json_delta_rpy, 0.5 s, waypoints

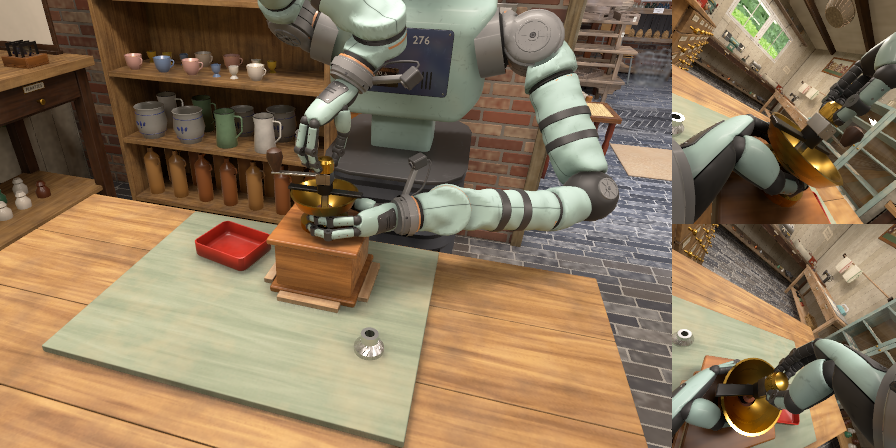R 461 -51 216, 0 -1 -100, 78 -62 1, 19, tips 12 23 104, 20 55 105, 6 54 105. L 464 -53 136, -9 -100 -2, -100 9 0, 49, tips 12 -10 105, 16 -69 105, 3 -74 105. Base. Camera 1073 136 488, -83 -23 -51, -27 96 2

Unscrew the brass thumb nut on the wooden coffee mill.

{"right": {"position": {"x": 2.0, "y": 0.0, "z": 0.9}, "rotation": {"roll": 0.7, "pitch": 0.1, "yaw": 62.4}, "grip": 0.05, "thumb": {"thumb_x": -0.8, "thumb_y": 11.0, "thumb_z": -3.0}, "index": {"index_x": -0.4, "index_y": -6.8, "index_z": -1.8}, "middle": {"middle_x": -1.0, "middle_y": -4.8, "middle_z": -2.3}}, "left": {"position": {"x": -0.1, "y": -0.1, "z": 0.6}, "rotation": {"roll": 1.0, "pitch": -0.3, "yaw": -0.3}, "grip": 0.41, "thumb": {"thumb_x": 1.2, "thumb_y": -10.7, "thumb_z": -0.9}, "index": {"index_x": 2.3, "index_y": 5.3, "index_z": -0.1}, "middle": {"middle_x": -1.8, "middle_y": 6.2, "middle_z": -0.7}}, "base": {"forward": 0.0, "left": -0.1, "turn_left": 0.0}}
